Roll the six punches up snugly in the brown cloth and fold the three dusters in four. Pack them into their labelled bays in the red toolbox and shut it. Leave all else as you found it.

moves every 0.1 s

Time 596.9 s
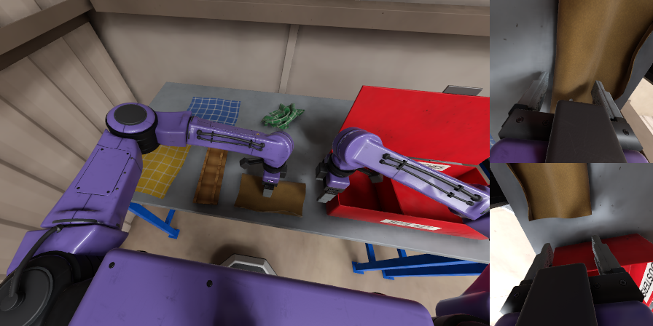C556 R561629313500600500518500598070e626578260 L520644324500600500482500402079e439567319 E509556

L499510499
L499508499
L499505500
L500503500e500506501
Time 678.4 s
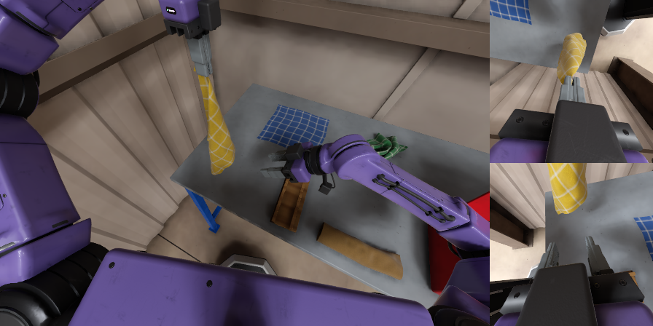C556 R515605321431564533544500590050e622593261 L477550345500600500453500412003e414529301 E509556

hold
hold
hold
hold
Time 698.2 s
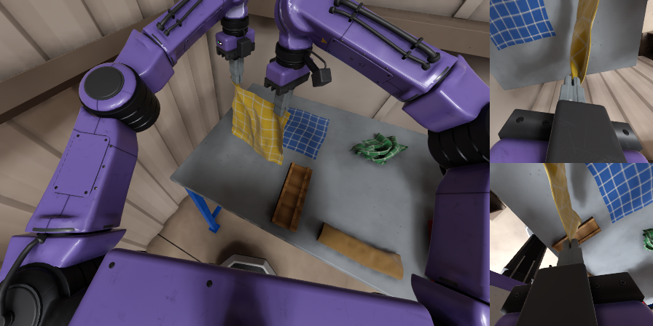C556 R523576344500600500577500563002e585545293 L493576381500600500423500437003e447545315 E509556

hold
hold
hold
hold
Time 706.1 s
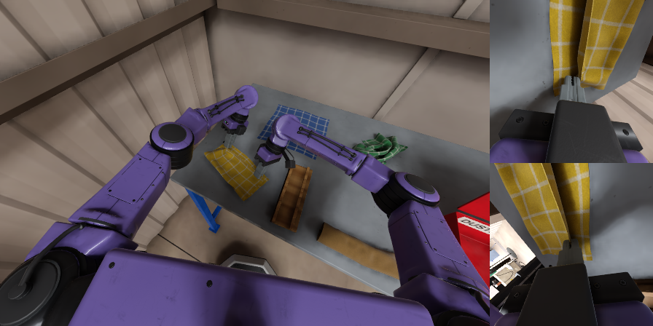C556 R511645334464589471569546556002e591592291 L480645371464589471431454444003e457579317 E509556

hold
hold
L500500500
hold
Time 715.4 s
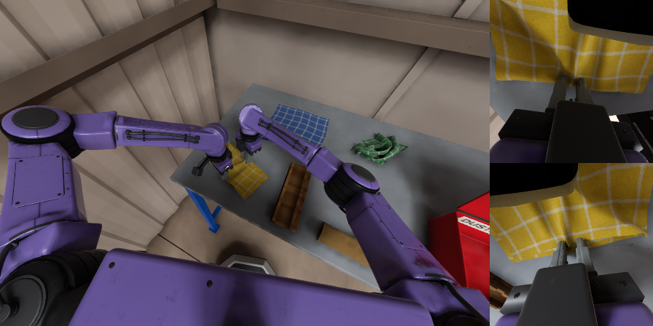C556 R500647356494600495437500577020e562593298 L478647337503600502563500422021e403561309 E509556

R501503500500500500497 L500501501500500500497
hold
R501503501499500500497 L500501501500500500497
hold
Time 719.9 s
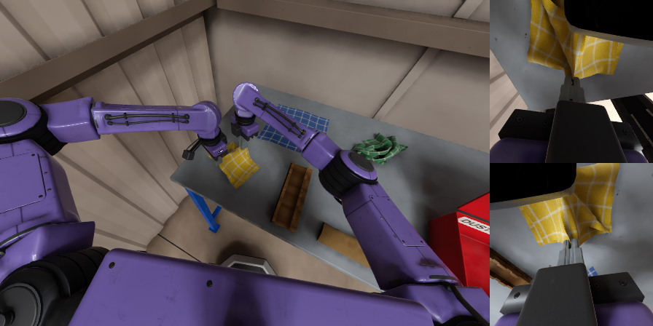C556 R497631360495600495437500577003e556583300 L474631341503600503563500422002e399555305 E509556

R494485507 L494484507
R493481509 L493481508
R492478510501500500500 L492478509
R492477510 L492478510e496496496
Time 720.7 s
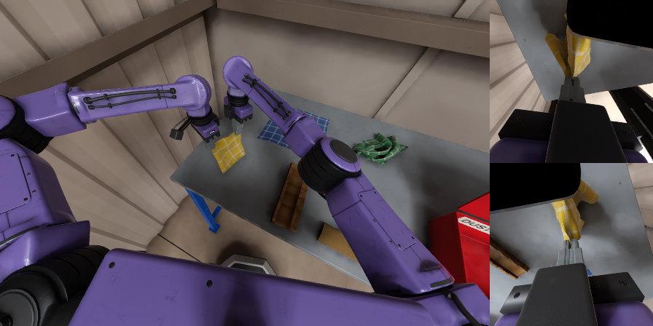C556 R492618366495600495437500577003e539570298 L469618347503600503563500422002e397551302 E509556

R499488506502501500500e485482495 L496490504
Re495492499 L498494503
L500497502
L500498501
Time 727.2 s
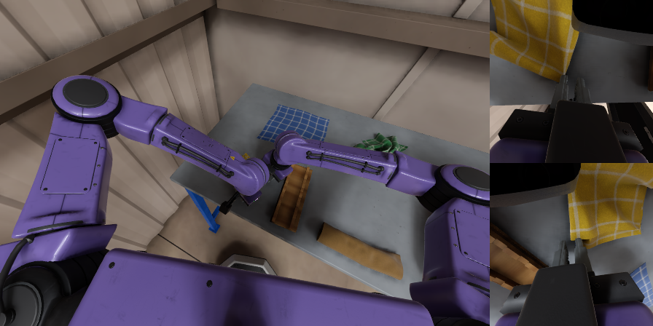C556 R520644331483598509438482576016e603577288 L497644313491598516562518424016e428552316 E509556

R507480503491506488500 L494481495487505493500
R506475508494509490500 L489475498490506495500
R505474510496510492500 L486475500493507497500
R505477511497509495500 L487478502496507499500
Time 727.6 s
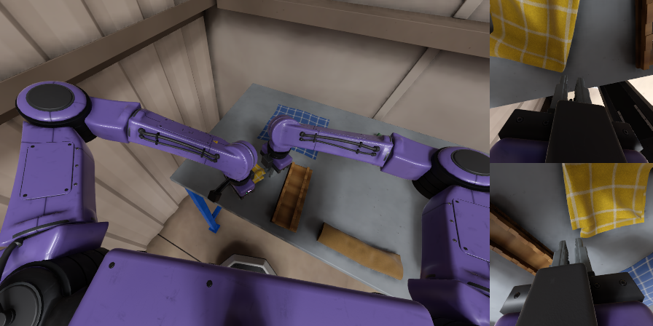C556 R523636334496600501445497583016e597569292 L494636312500600503557503418016e416552313 E509556

R504482509498507496500 L489482502497506500500
R504488507499505498500 L492487502498504500500
R502492505500503499500 L495492502
hold
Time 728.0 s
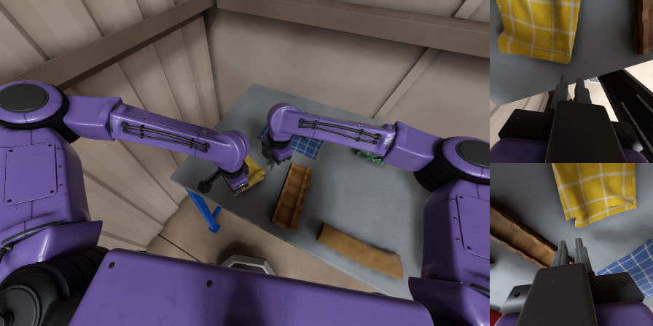C556 R524630336499600499451500587016e595564293 L490631313500600500552500415016e410550310 E509556

L499499500
hold
hold
R501500499500501500525e502503499 L500500503500500500534
R501499499 L501500506
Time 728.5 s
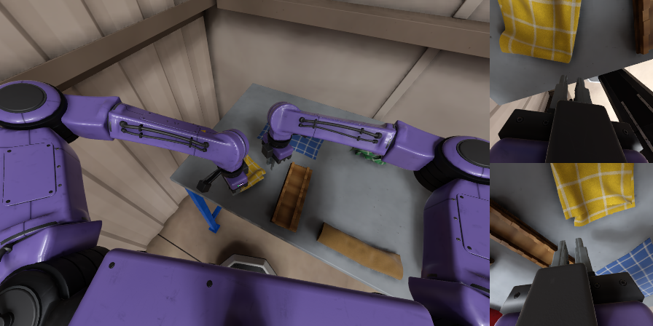C556 R524630337500600499451500587016e595564293 L490630313500600500552500415017e410550310 E509556

R503498498500502500500 L501500512
R505497497500504500500 L502500518500499500500e503506503
R508496494500506500500 L503500526500498500500
R511494492500508500500 L503500532500497500500
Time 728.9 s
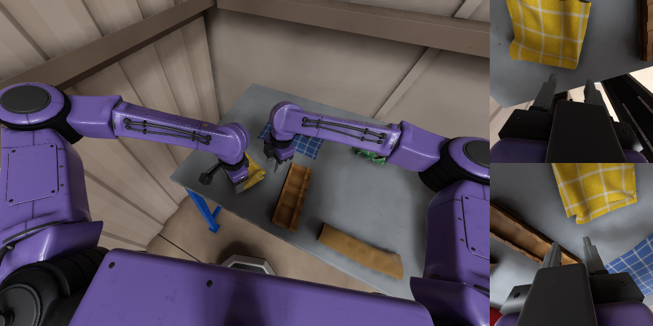C556 R525629336500600500455500589041e597564292 L491630319500600500553500415050e411552311 E509556

R514491489500510500500 L503500536500497500500
R517489487500512500500 L502500536500496500500e506505504
R519487484500514499500e519491486 L500503530501495500500e503507503
R521487482499516499500 L497508524501494500500
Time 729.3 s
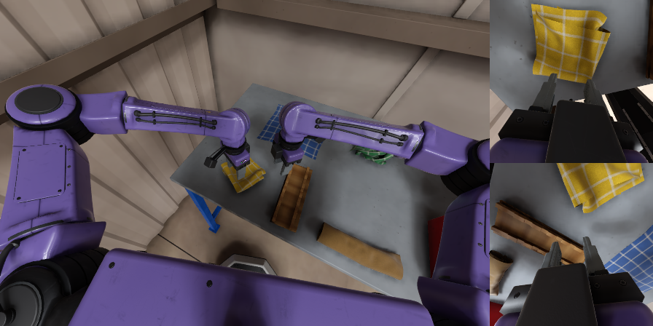C556 R531625331499600500469500595041e603560287 L491631332500600500557500418050e413553312 E509556

R520486481499517499500 L496516517501494500500
R520486481499517500500 L495521513500494500500
R518488482500516500500 L494522506
R516490484500515500500 L492520502
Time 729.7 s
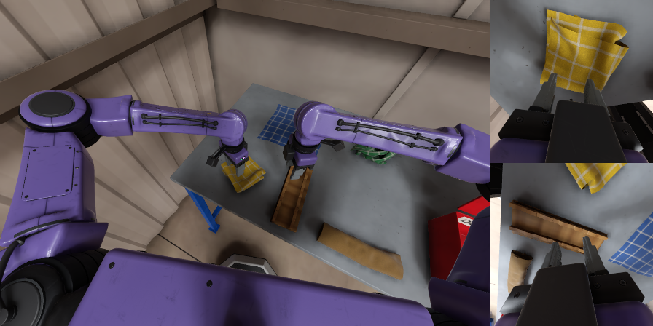C556 R539620324500600500490500599041e610556280 L490637337500600499563500422050e413557313 E509556

R513492485499514500500 L490516496
R512493487499513500500 L489515493
R511494488499512500500 L489513491e490507497
R511496488499511499500e510499488 L491511493e491508498
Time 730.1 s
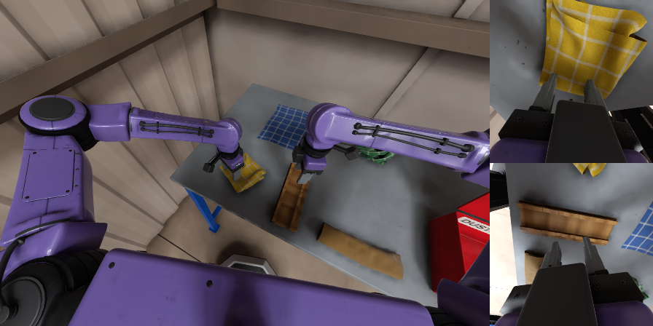C556 R543618319499600500507500600041e615553275 L486643335500600500563500422050e411559313 E509556

R510496490500510499500 L493509494
R509497491500509500500 L495508496
R507497493500507500500 L497506497
R506498495500505500500 L498505498
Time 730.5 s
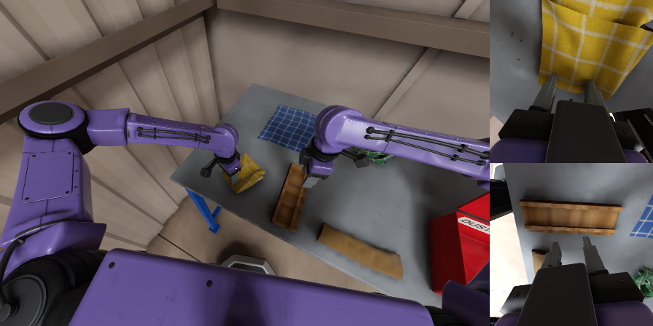C556 R547617316500600500518500598041e618553271 L484646334500600500563500422050e408561312 E509556

R504499496500504500500 L499503499
R503500498 L499502499
hold
hold
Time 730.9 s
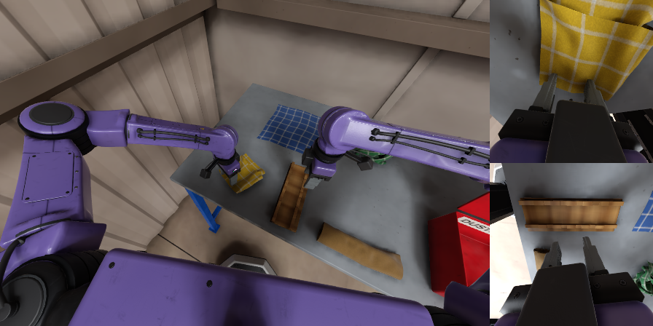C556 R548616315499600500522500598041e619553270 L484647333500600500563500422050e408561312 E509556

hold
R503500501499501499500 L500499500500500500494
R507500503 L500497500
R514501508500503500500 L500492500500500500497
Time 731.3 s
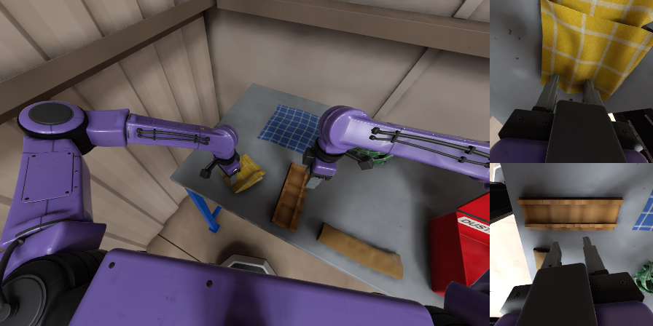C556 R549616315500600499523501597041e619553269 L484647333500600500563500422045e408561312 E509556

R521502512500504500500 L500486500
R529503517500506500500 L500480500
R535503521500508500500 L501475500e495490496
R536503522500508500500 L503472502500502500500
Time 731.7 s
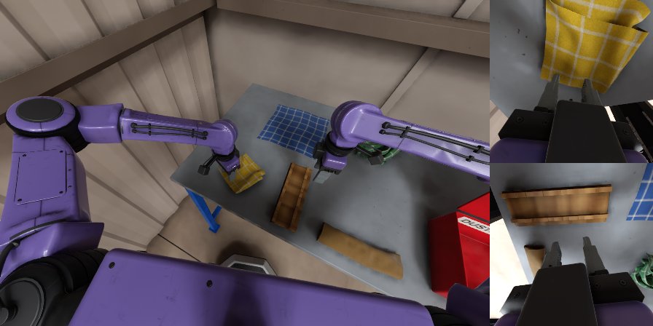C556 R557617320500600499528501596041e621554266 L483641333500600500563500422041e407558311 E509556

R533504521500507500500 L507471504500505500500
R527504519501506500500e504507496 L513472508500510500500
R522504516501505499500e502507499 L518475511500514500500
R517503513501504499500 L522480513500517500500
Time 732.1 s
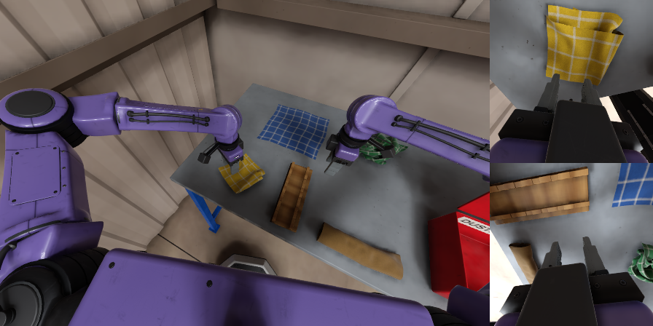C556 R569619328500600500538501593041e623557264 L487630336500600500554500416041e410554311 E509556

R513502509500503500500 L523485514500518500500
R510501507500503500500 L523488514500518500500
R507501506 L523490514500517500500e521503508
R506501505500502500500 L522491513500517500500e522505508
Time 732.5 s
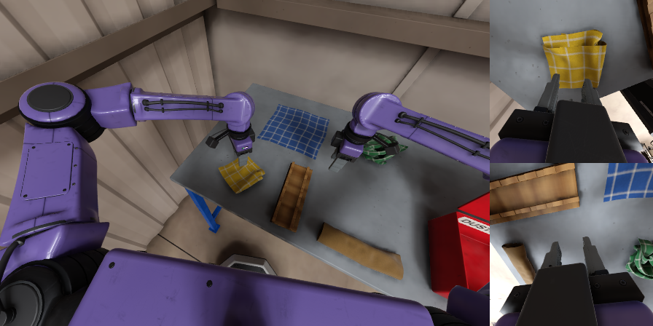C556 R573619331500600499541501591041e623557264 L495625340500600500536500407041e418553314 E509556

R505501504 L522492514500517500500e521506507
R505501503500501500500 L522494514500517500500e524506507
R504501503 L523495514501517500500e523506506
R503501503500501500500 L523496513501518500500
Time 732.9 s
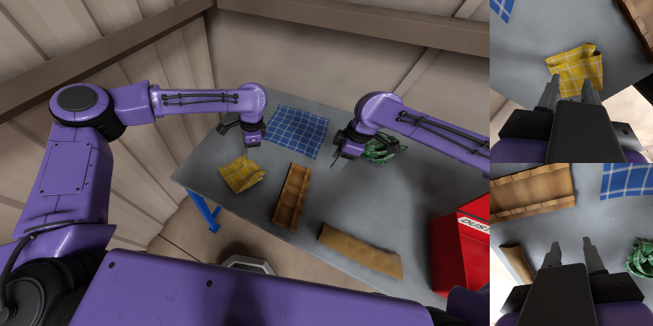C556 R575620333500600499542501591041e623558264 L503622345500600499515499401041e427555317 E509556

R502500502 L522496514501518500500
R502500502 L522496514500518500500
R502500501 L522497514500517499500
R502500501500501500500 L523497513500517499500
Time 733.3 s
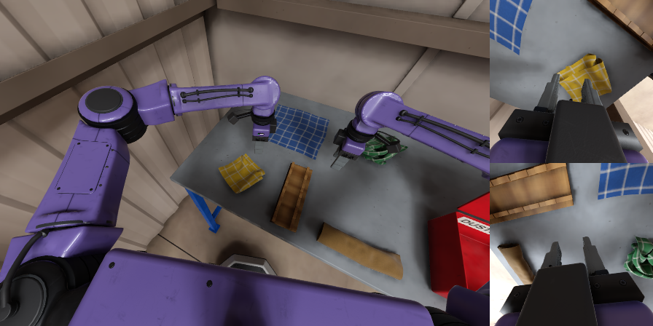C556 R576620334499600499543501590041e623558264 L513621351500600499489499401041e436558318 E509556

R501500501 L523498513501517499500
R501500501 L522499513501517500500e527512501
L520499513501516500500
L518500511500514500500
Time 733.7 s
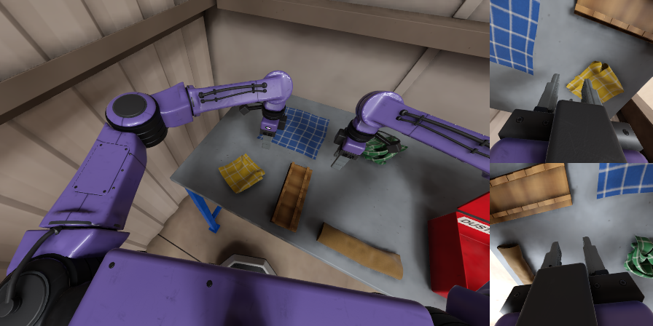C556 R577620334499600499544501590041e623558265 L520620355500600500470499405041e446561319 E509556

L515499509501511500500
L510500506501508500500
L506499504
L503500502500502499500
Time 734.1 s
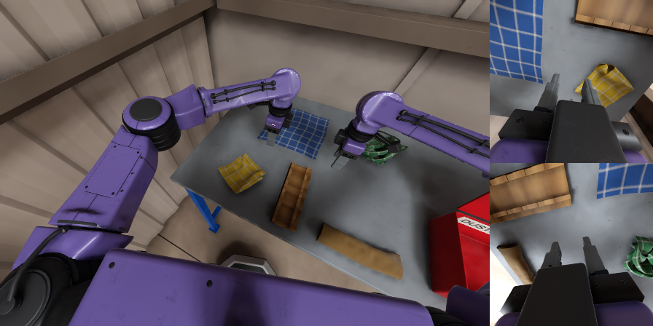C556 R577620334499600499544501590041e623558265 L525620359499600500457500410041e452563318 E509556

hold
L500500500
hold
hold
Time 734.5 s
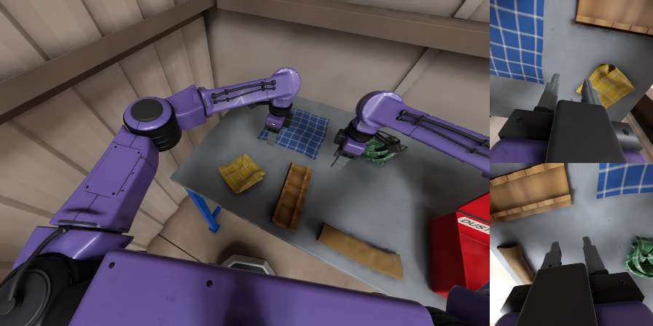C556 R577620334499600499544501590041e623558264 L525620359500600500456500410041e452563318 E509556

B503500500
B513500500
B527500500
B541500500
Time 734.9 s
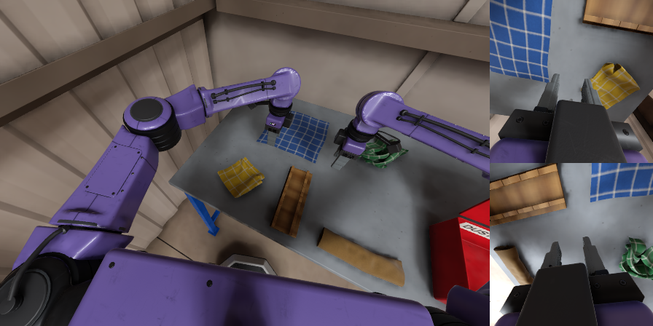C556 R577620335500600500544500590041e623558264 L525620360500600500456501410041e452563318 E509556

B552500500
B559500501
B563500501
B563500501
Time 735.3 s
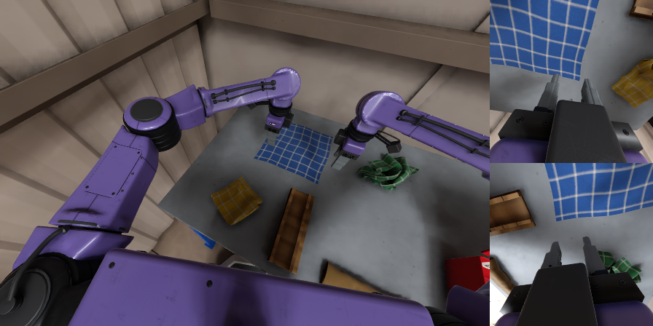C556 R577620334499600499544501590041e623558264 L525620359500600500456500410041e452563318 E509556

B560500500
B553500500
B543500500
B530500500
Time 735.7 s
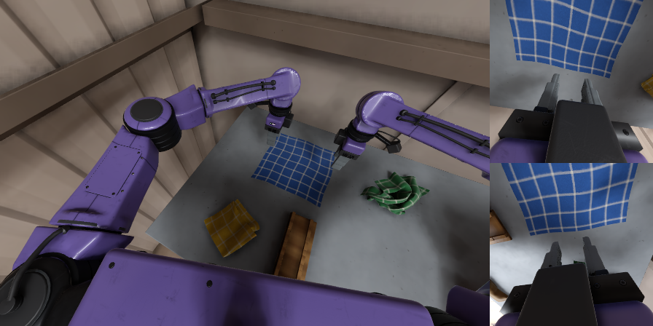C556 R577621333499600499544501590041e622558261 L525621358500600499456499410041e451563315 E509556

L499497496501500500500 B515500500
R499497496501500499500
L499497496
hold
